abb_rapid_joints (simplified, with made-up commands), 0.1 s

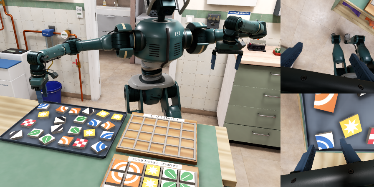R joints 110 131 -102 100 -102 95 -107, 126 -642 69, 1 0 -100, 97 -23 1, 58. L joints 116 65 -90 129 -66 102 -126, 319 241 245, 0 0 -100, -22 -98 0, 110. Torso joints 405. Base. Camera 1247 -456 640, -85 25 -46, 26 96 3
T_ROB_R: MoveAbsJ [109.8,130.9,-101.9,100.5,-102.0,95.1,-106.5], v10, fine, tool0;
T_ROB_R: g_MoveTo 57.6;
T_ROB_L: MoveAbsJ [116.2,64.7,-90.0,128.5,-66.1,101.6,-126.3], v10, fine, tool0;
T_ROB_L: g_MoveTo 110.0;
Set_torso [404.6];
Set_base [0.0,0.0,0.0];

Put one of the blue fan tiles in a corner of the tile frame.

T_ROB_R: MoveAbsJ [109.6,131.3,-102.2,97.6,-102.6,94.7,-107.2], v200, fine, tool0;
T_ROB_L: MoveAbsJ [116.2,64.7,-89.9,128.4,-66.1,101.6,-126.4], v10, fine, tool0;
Set_base [-0.2,-0.1,0.0];
